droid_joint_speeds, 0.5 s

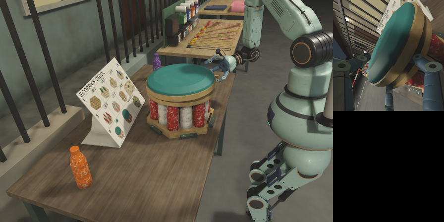R joints 48 44 131 89 83 1, 387 -93 229, 71 68 -21, -16 -14 -98, 86, tips 0 -53 146, 43 27 146, -42 27 147. Torso joints 298. Base. Camera 186 1024 724, 30 -79 -54, -94 -34 -4

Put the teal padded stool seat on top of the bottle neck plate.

[0.12, 0.02, -0.01, -0.12, 0.01, -0.01, 0.38, 0.000, 0.000, 0.000, 0.007, -0.002, 0.001, -0.005, 0.000, 0.001, 0.000, 0.000, 0.000, 0.000]
